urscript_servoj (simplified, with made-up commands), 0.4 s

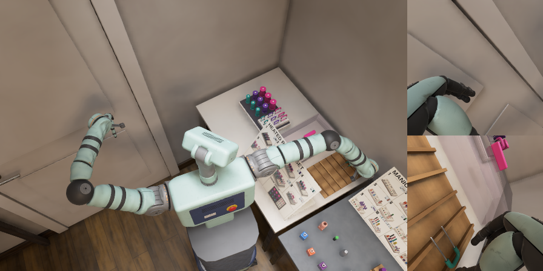R joints 7 97 -123 63 62 84 -12, 22 -759 49, 7 -34 -94, 99 17 2, 23, tips 12 14 105, 13 64 105, 5 36 62. L joints 4 135 13 112 131 -58 50, 440 330 414, 0 0 -100, -100 0 0, 81, tips 13 10 103, 18 -89 104, 3 -90 105. Torso joints 276. Base. Camera -431 72 1617, 49 -9 -87, -32 -95 -8
right: servoj([0.1169, 1.6917, -2.1381, 1.0965, 1.0896, 1.4748, -0.2026])
right: rq_move(181)
right: set_thumb([0.012, 0.014, 0.105])
right: set_index([0.013, 0.064, 0.105])
right: set_middle([0.005, 0.036, 0.062])
left: servoj([0.0752, 2.3590, 0.2189, 1.9532, 2.2852, -1.0106, 0.8646])
left: rq_move(0)
left: set_thumb([0.013, 0.010, 0.103])
left: set_index([0.018, -0.089, 0.104])
left: set_middle([0.003, -0.090, 0.105])
set_torso([0.276])
set_base([0.000, 0.000, 0.0000])

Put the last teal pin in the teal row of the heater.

right: servoj([0.0943, 1.6451, -2.1239, 1.0872, 1.1118, 1.4861, -0.2585])
right: rq_move(180)
right: set_index([0.013, 0.065, 0.105])
right: set_middle([0.005, 0.037, 0.062])
set_base([0.000, 0.000, 0.0003])
